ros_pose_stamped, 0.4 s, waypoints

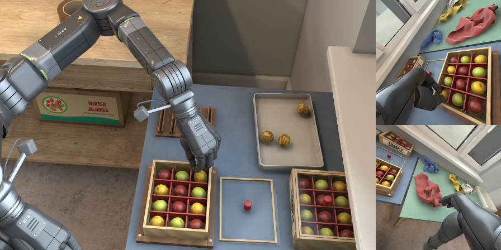R 429 -75 187, 0 0 -100, 100 -9 0, 96, tips 15 -12 123, 21 106 124, 4 106 125, -13 107 122, -28 104 102. L 564 287 70, 0 0 -100, -88 48 0, 0, tips 15 -38 124, 16 -56 126, 6 -43 74, -10 -40 66, -22 -39 60. Camera 801 -382 1034, -24 61 -76, 93 36 0
right_pose: {position: {x: 0.4291, y: -0.0750, z: 0.1872}, orientation: {x: -0.738, y: -0.675, z: 0.001, w: 0.001}}
right_gripper: {position: 0.0960}
right_thumb: {thumb_x: 0.0149, thumb_y: -0.0120, thumb_z: 0.1231}
right_index: {index_x: 0.0211, index_y: 0.1056, index_z: 0.1242}
right_middle: {middle_x: 0.0040, middle_y: 0.1063, middle_z: 0.1253}
right_ring: {ring_x: -0.0125, ring_y: 0.1067, ring_z: 0.1216}
right_little: {little_x: -0.0281, little_y: 0.1044, little_z: 0.1022}
left_pose: {position: {x: 0.5637, y: 0.2869, z: 0.0702}, orientation: {x: 0.509, y: -0.861, z: 0.001, w: 0.002}}
left_gripper: {position: 0.0000}
left_thumb: {thumb_x: 0.0149, thumb_y: -0.0375, thumb_z: 0.1240}
left_index: {index_x: 0.0162, index_y: -0.0557, index_z: 0.1260}
left_middle: {middle_x: 0.0063, middle_y: -0.0434, middle_z: 0.0744}
left_ring: {ring_x: -0.0102, ring_y: -0.0401, ring_z: 0.0661}
left_little: {little_x: -0.0215, little_y: -0.0391, little_z: 0.0598}

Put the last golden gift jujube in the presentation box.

right_pose: {position: {x: 0.4294, y: -0.0754, z: 0.1870}, orientation: {x: -0.734, y: -0.679, z: 0.002, w: 0.000}}
left_pose: {position: {x: 0.5753, y: 0.2916, z: 0.0674}, orientation: {x: 0.609, y: -0.793, z: 0.002, w: -0.001}}
left_thumb: {thumb_x: 0.0150, thumb_y: -0.0375, thumb_z: 0.1240}
left_index: {index_x: 0.0162, index_y: -0.0556, index_z: 0.1259}
left_middle: {middle_x: 0.0062, middle_y: -0.0434, middle_z: 0.0741}
left_ring: {ring_x: -0.0096, ring_y: -0.0402, ring_z: 0.0662}
left_little: {little_x: -0.0213, little_y: -0.0391, little_z: 0.0600}
